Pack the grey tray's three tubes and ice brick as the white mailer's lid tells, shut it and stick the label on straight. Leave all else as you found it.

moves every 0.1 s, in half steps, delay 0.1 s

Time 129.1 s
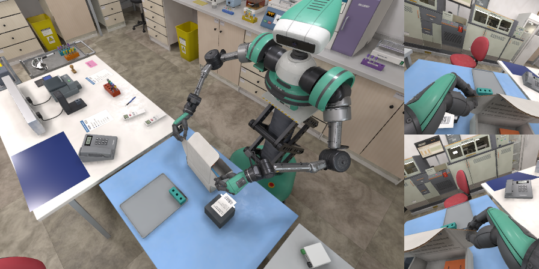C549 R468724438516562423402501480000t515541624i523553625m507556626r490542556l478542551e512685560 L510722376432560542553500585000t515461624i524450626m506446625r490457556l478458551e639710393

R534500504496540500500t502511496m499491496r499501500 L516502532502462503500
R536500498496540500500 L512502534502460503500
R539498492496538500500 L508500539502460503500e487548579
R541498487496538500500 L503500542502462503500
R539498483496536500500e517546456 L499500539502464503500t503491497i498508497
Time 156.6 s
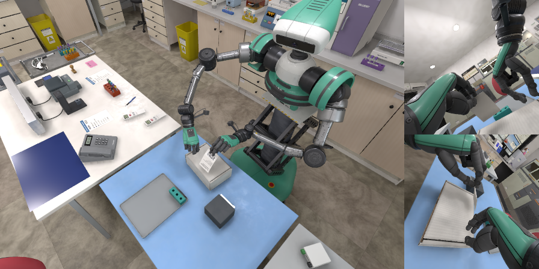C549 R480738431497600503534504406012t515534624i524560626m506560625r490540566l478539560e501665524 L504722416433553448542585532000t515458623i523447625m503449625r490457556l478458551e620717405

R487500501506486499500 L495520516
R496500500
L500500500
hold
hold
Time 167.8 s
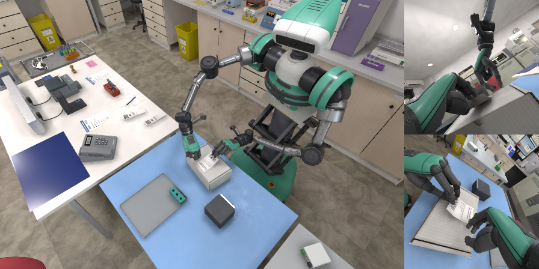C549 R484740421497600506540507409013t515533624i524563626m506560625r490540566l478539560e504667512 L508739421429552452541585533000t514459624i523448624m504448625r490457556l478458551e624719408

R532516459m501500500
R520528478i500499500
R508528493
R503520498
hold
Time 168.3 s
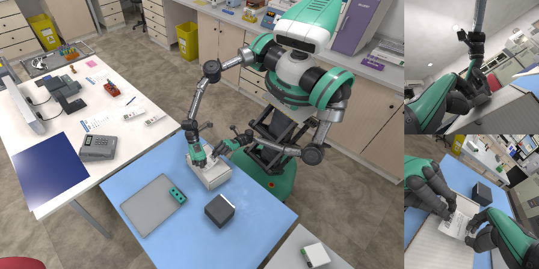C549 R490744414497600506540506409011t515533624i523559625m507560625r490540566l478539560e506669506 L508739421429552452541585533000t514459624i523449624m504448625r490457556l478458551e624719408

hold
Ri501503501m500501501
Ri501504501
Rm499502501
Ri501505501 Lt501492497i499504498m501506497
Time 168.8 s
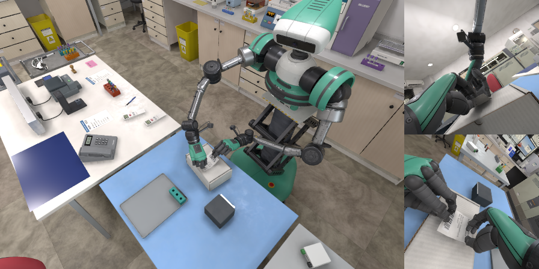C549 R491744413497600505540506408010t515533624i523558625m507559625r490540566l478539560e506670507 L508739421429552452541585533000t514459624i523449624m504448625r490457556l478458551e624719408

Lt499500500i500501500m500501500
Ri501505502m500503501 Lt500501500i500499500m500499500
Ri501506502 Lt500502500i500498500m499498500
Lt500502500i500497500m499497500
Ri501506502 Lt500503500i500497500m499497500
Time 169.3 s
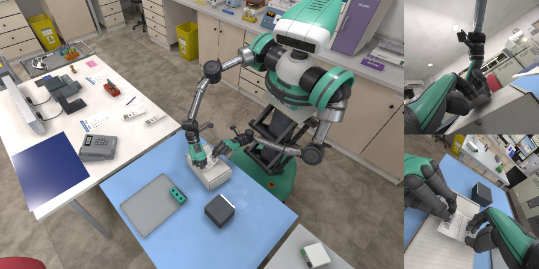C549 R490744414497600505540506408011t515533624i523559625m506560625r490540566l478539560e506670507 L508738421429552452541585533000t513461624i523447624m504447625r490457556l478458551e624719408

Ri501507502 Lt501508500i500492501m500492500r500501504l500501503
Lt502510500m502492500
Rm501502501 Lt502509500i500494501r500502507l501502506
Lt502506500m502497500l500501503
Ri502508502 L502500503i501498500r500500504
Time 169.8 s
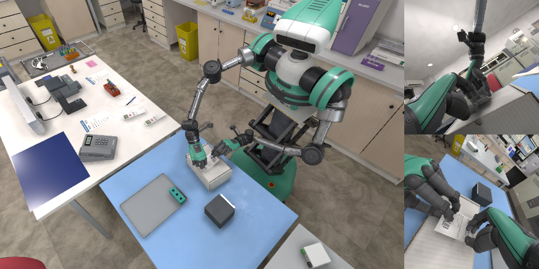C549 R490744414497600505540506408011t515533624i523559625m506560625r490540566l478539560e506670507 L508739421429552452541585533019t514472624i523439625m505438625r490459561l479460555e624719408

L508498507t502501500r500500502l500500502
L517498514r500500502
L524496519t502499500
Ri501508502 L529496523t501498500r500500502l500500502
L532496524t501497500
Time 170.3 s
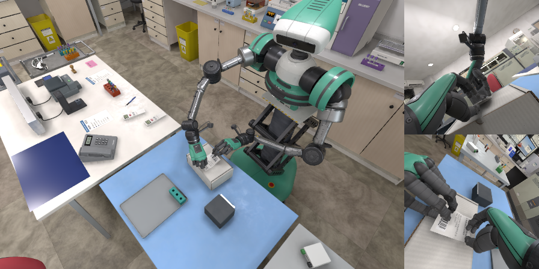C549 R491744413498600506540506409012t515533624i524560625m507561625r490540566l478539560e506670507 L511738423429552452540585533021t516474624i524437625m506437625r490459565l478461558e626719408

Ri500508502 L535506526499500498500t500497500
L533520527498498497500t499498500l501500501
Ri500507502 L532536528498498497500
L524548523496498497500t499499500
Rm499500500 L515560515e499508514
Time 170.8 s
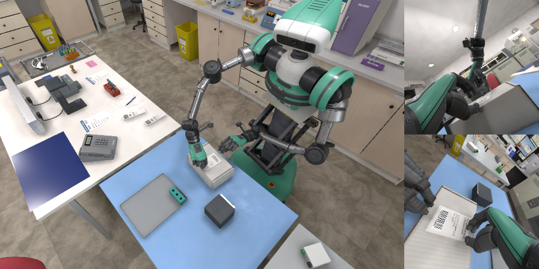C549 R491744414498600505540506409013t515533624i524562625m507562626r490540566l478539560e506670507 L519743430431553451542585532018t515470624i524437625m506437625r490459566l479461560e630722411

Ri501506502m499499500 L506566506499500498500
Ri501505502 L495556496
L484534488
L482514487
Ri501504501
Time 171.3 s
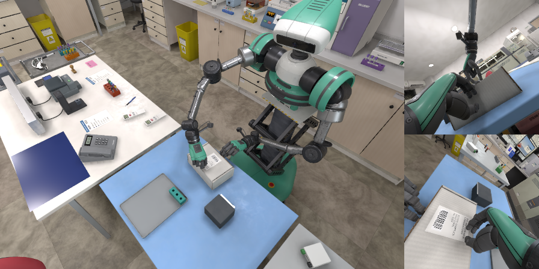C549 R490744413497600505540506408013t515533624i523562626m506561626r490540566l478539560e506670507 L520755431431552450542585531017t515470624i524438625m506438625r490459566l479461560e628723414

L491504491i500499501m501498501
L493502492
Ri501503500 Li500498501m501497501
Ri501502500 Lm500496502
Li500497501
R501514506 Li500496501m500496502
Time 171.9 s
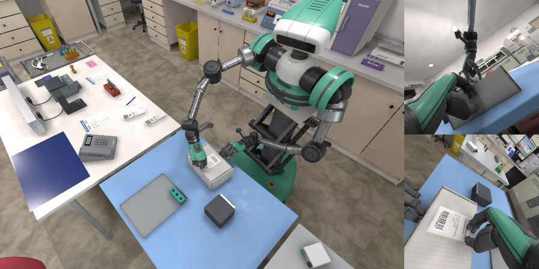C549 R490744413497600505540506408013t515533624i523562626m506561626r490540566l478539560e506670507 L519755430431552450542585531016t515470624i524439625m506439625r490459566l479461560e628723414

R510514513i501501501 Lm500496502
R521514521 Li500496501m500495502
R528514526i502501501
R529514527 Li500496501
R529514527m501500500 Lm501495502
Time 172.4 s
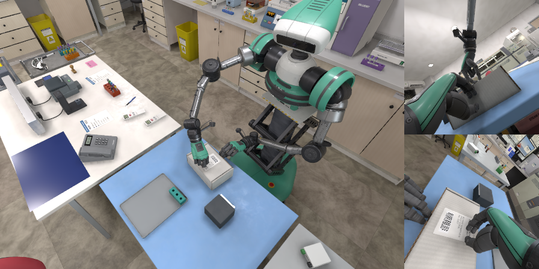C549 R493744416497600505539506408012t515533624i524560626m506561626r490540566l478539560e505669511 L519755431431552450542585531017t515470624i523438625m506438625r490459566l479461560e628723414

R531516526 Li501495501
R531516526i501504501e492488523
R531516526i501505501 Lm501494502
R531512526
R531512526i501505501m500501500
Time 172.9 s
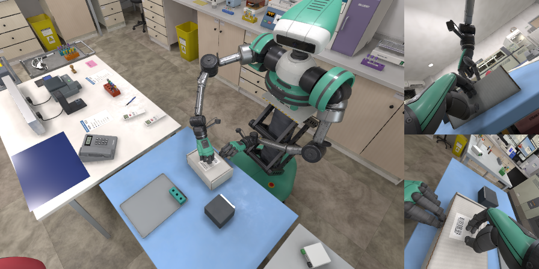C549 R501745422497600505540506408011t515533624i524559625m507560625r490540566l478539560e502665518 L519755430431553450542585531018t515470624i523437625m507437625r490459566l479461560e628723414

R531512526 Lm500495501
R528510526
R513498511
R492484490
R467482457i500503501
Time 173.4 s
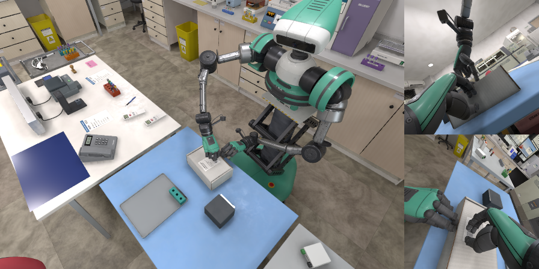C549 R506745426497600506540507408013t515533624i525563626m507560625r490540566l478539560e501664521 L519755430431553450542585531020t515470624i524435626m507434626r490459566l479461560e628723414

R449488432i499498500e517512428 Li501500500
R449500430i499497499 Li500502499m500500501
R454506438 Lm500501500
R472516463i500498499 Li499502499
R488520486 Li500501500m500502499
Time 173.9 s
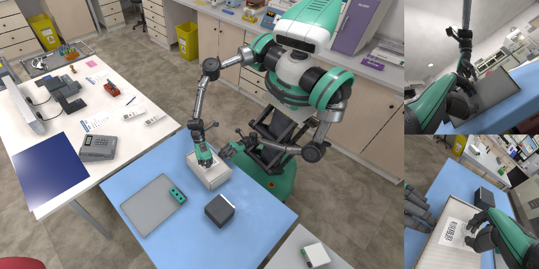C549 R496743411498600507540507409012t515533624i524561625m507561625r490540566l478539560e507669505 L518755430431553450542585532020t515470624i524436625m507434626r490459566l479461560e628722414

R508514507 Lm500502499
R521510521 Lm500502499
R532510528m500501501
R534510529i500502501
R536510528e488486527
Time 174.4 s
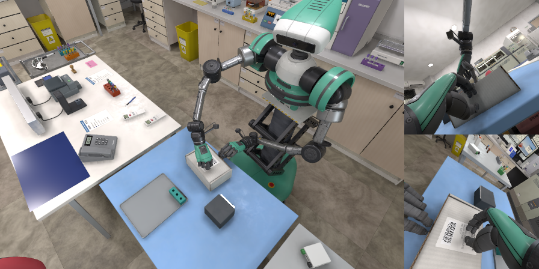C549 R499745413497600506540506408010t515533624i523558624m506559624r490540566l478539560e505668510 L518755430431553450542585531018t515470624i524436625m507436625r490459566l479461560e628722414

R536510528i500503502m500502502
R535510531i501504502m500503502
R535510531
R535510531i501505501
R532510528
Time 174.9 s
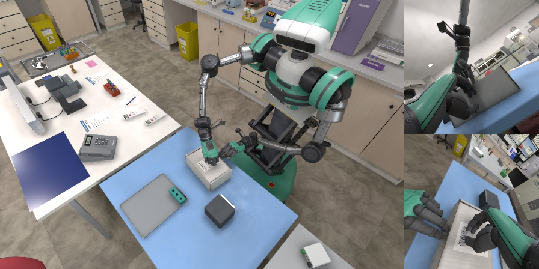C549 R507745419497600505540506408011t515533624i523559625m506560625r490540566l478539560e503665516 L518755430431553450542585531018t515470624i524436625m507436625r490459566l479461560e628723414

R511498519i501504501
R481484506
R441482496m500502501e502500495
R412488490i500498499m500499499e504510479
R407500490
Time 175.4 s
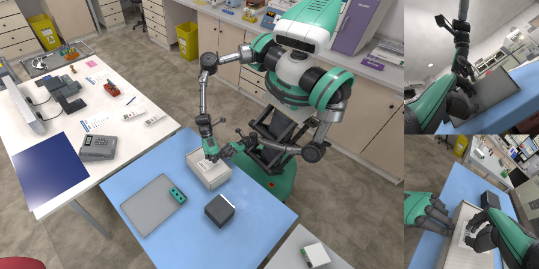C549 R502743421497600506540507409014t515533624i524563626m506562626r490540566l478539560e502665516 L518755430431553450542585531018t515470624i524436625m507436625r490459566l479461560e628723414

R417506491
R450514496i500499500
R479518500
R508516510
R521512518
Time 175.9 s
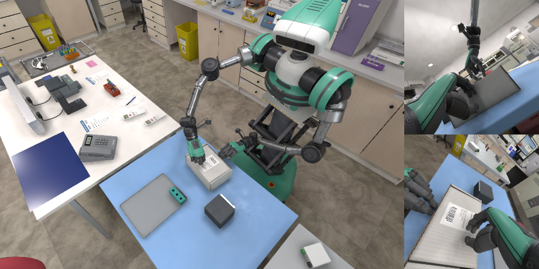C549 R488744419498600506540506409012t515533624i524560625m506560625r490540566l478539560e504669513 L518755430431553450542585531018t515470624i524436625m507436625r490459566l479461560e628723414

R531512526
R534510529
R534510529i500503501e491486530
R536510528i500504501
R536510528i501504501m500502501
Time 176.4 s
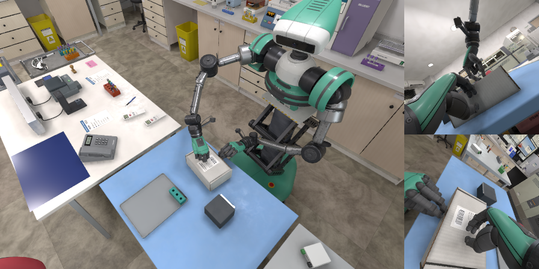C549 R495745425497600505540506408010t515533624i523558625m506559625r490540566l478539560e502666520 L518755430431553450542585531018t515470624i524436625m507436625r490459566l479461560e628723414

R536510528i501505501
R537510530
R536510528
R525508520i502504502m501502502
hold
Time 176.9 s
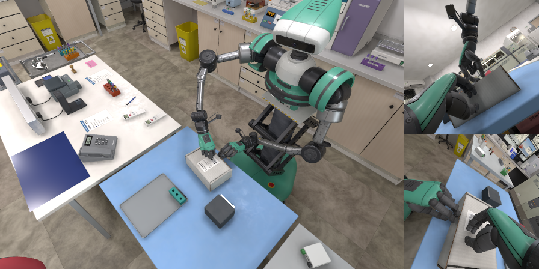C549 R503745430497600505540506408012t515533624i523560625m506560625r490540566l478539560e501664527 L518755430431553450542585531018t515470624i524436625m507436625r490459566l479461560e628723414

hold
R505510504
Ri501504501
R505502504t500495500i501509501m500507501 L503500501t500506500i500495500m500495500
R501486502t500490500i501516500m500514500 L508498507t500511500i500489500m500490500
R494466506497504499500t500485500i501521499m500521500e498478517 L518494508
R485448518488512500500t500487500i499515499m500515499 L528492505
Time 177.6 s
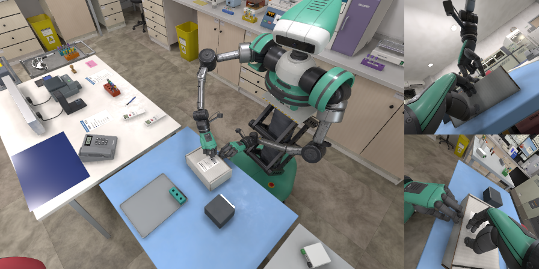C549 R503743431497600506540507408028t515527624i525571626m507569626r490540566l478539560e501663528 L519755430431553451543585532032t515477624i524429625m507429625r490459566l479461560e629723414

R480444534482522496500t500492500i499504499m500505499 L538490495
R476450548476528493500i499497500m500498500 L544494485
R474454551473530492500 L544492476
R473458554473530492500 L540494473
R475462550476530493500 L534496479
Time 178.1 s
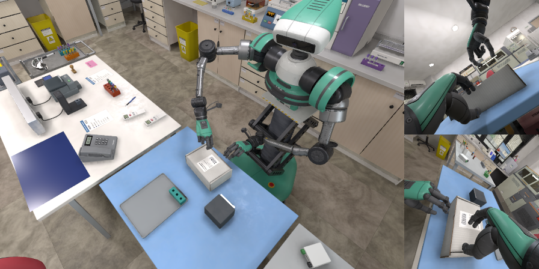C549 R497731440500599488520488403046t515517624i524577625m507577626r490540566l478539560e502659550 L529753428431553451543585531040t515481624i524426625m507426625r490459566l479461560e638720409

R479468544478526494500 L527496483
R487476530485518497500 L519496489
R493488516
hold
L499500498
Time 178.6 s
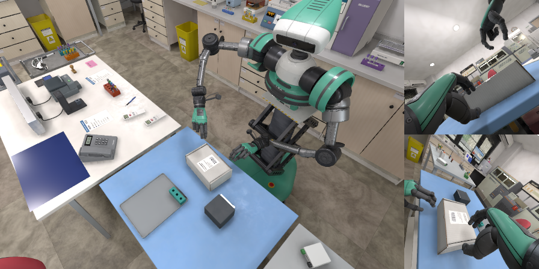C549 R493725447501597474504474403046t515517624i524577625m507577626r490540566l478539560e506659562 L534752425431553451542585531040t515481624i524426625m507426625r490459566l479461560e641719406

hold
hold
hold
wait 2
R502502499e498494497
hold
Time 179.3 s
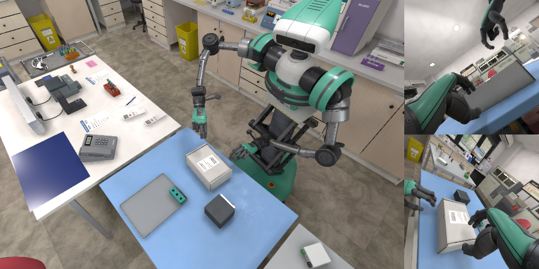C549 R493725447501597475504475403046t515517624i524577625m507577626r490540566l478539560e506659561 L534752424431553450542585531040t515481624i524426625m507426625r490459566l479461560e641719406

hold
hold
hold
hold
hold
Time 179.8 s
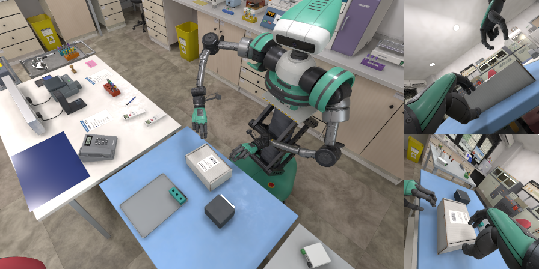C549 R493725447501597475504475403046t515517624i524577625m507577626r490540566l478539560e506658561 L534752424431553450542585531040t515481624i524426625m507426625r490459566l479461560e641719406

hold
hold
hold
hold
hold
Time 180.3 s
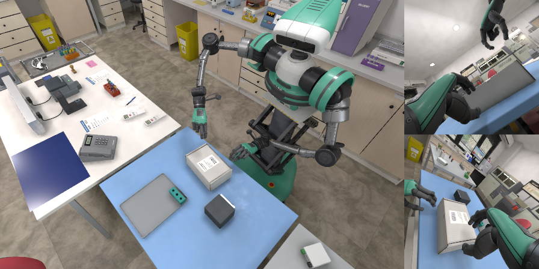C549 R493725447501597475504475403046t515517624i524577625m507577626r490540566l478539560e506658561 L534752424431553450542585531040t515481624i524426625m507426625r490459566l479461560e641719406

done
